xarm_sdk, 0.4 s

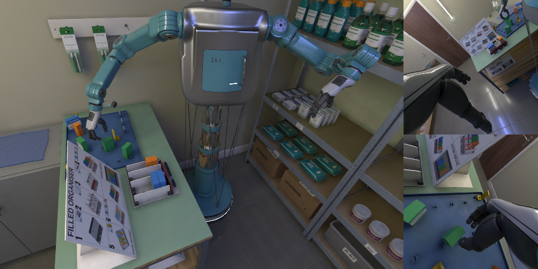R 124 -598 123, -23 18 -96, 77 -57 -29, 36, tips 15 21 125, 21 72 125, 4 72 126. L 400 329 422, 0 0 -100, -42 91 0, 96, tips 15 12 123, 21 -106 124, 4 -106 125. Base. Camera 1044 -264 857, -76 15 -63, 14 99 6
right.set_servo_cartesian([124.4, -598.1, 123.2, -163.2, -0.5, 53.3])
right.set_gripper_position(318)
right.move_thumb(14.9, 21.5, 124.6)
right.move_index(21.4, 72.3, 125.4)
right.move_middle(3.7, 72.4, 125.7)
left.set_servo_cartesian([399.6, 329.5, 422.1, -179.8, 0.0, -154.9])
left.set_gripper_position(850)
left.move_thumb(15.2, 12.0, 123.1)
left.move_index(21.2, -105.7, 124.2)
left.move_middle(4.1, -106.2, 125.3)
base.move(0.0, 0.0, 0.0)

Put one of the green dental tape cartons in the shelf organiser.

right.set_servo_cartesian([108.8, -702.4, 113.2, -177.6, -0.2, 44.9])
right.set_gripper_position(320)
right.move_thumb(15.0, 21.2, 124.6)
left.set_servo_cartesian([399.8, 329.5, 421.6, -179.9, 0.0, -154.9])
left.move_thumb(15.1, 11.9, 123.1)
left.move_index(21.2, -105.6, 124.3)
left.move_middle(4.1, -106.1, 125.3)
